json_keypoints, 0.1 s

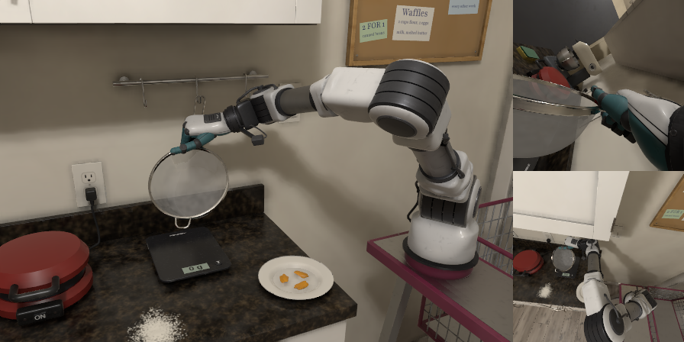R 827 -407 247, 37 -45 -81, 90 -3 43, 0, tips 65 95 79, 22 43 60, 5 45 56, -12 42 48. Camera 1055 557 562, -37 -86 -34, -92 40 1
{"arm": {"points": [782.8, -353.2, 344.0, 818.4, -407.1, 242.4, 836.5, -407.6, 251.0], "thumb": [64.7, 95.4, 79.1], "index": [22.5, 43.4, 60.2], "middle": [4.9, 44.9, 55.6], "ring": [-12.4, 42.2, 47.9]}}

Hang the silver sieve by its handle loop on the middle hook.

{"arm": {"points": [779.2, -359.9, 330.1, 811.0, -422.9, 232.5, 829.5, -422.2, 240.1], "thumb": [64.6, 95.9, 79.3], "index": [23.2, 44.6, 57.5], "middle": [5.2, 47.5, 53.4], "ring": [-12.5, 44.3, 46.3]}}
